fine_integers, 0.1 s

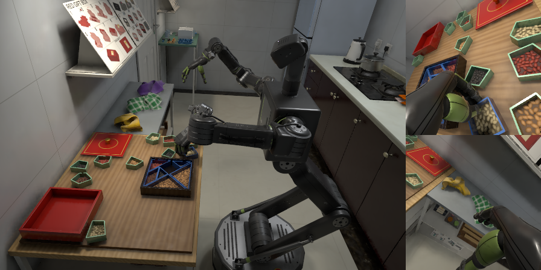R 422 -414 241, 0 0 -100, 100 0 0, 96, tips 15 -12 123, 21 106 124, 4 106 125, -13 107 122, -28 104 102. L 441 -11 45, -7 -4 -100, -87 -48 9, 1, tips 15 -38 125, 25 -53 126, 6 -54 126, -10 -40 66, -22 -39 59. Base. Camera 344 1011 798, 1 -84 -54, -100 -4 4
42183,-41355,24067,-22186,-22199,6,9600,1496,-1204,12306,2111,10565,12424,396,10633,12533,-1253,10668,12163,-2814,10435,10223,44129,-1115,4478,26414,-15585,-648,77,1487,-3787,12504,2452,-5320,12603,643,-5410,12590,-973,-4030,6599,-2156,-3946,5901,0,0,0

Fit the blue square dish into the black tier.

42192,-41348,24063,-22194,-22210,25,9600,1492,-1200,12307,2112,10562,12425,393,10631,12533,-1256,10666,12164,-2816,10434,10224,44199,-1065,6189,26415,-15581,-648,0,1635,-5463,11901,2239,-4875,12340,584,-4792,12233,-973,-4030,6300,-2056,-3946,5701,-4,13,-3
